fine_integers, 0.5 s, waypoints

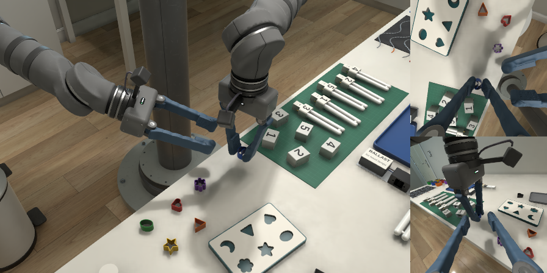R 629 -56 877, 39 85 -35, 91 -42 0, 46. L 651 10 835, 0 0 -100, -81 -58 0, 16. Camera 1138 -224 1395, -68 22 -70, 30 95 0
62873,-5566,87729,-18318,-11760,-12629,4612,65089,1010,83544,27928,-14365,-36,1595

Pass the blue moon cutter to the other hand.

63919,-2959,86729,-18358,-11756,-12654,4612,65606,637,84144,30627,-6947,-45,1294
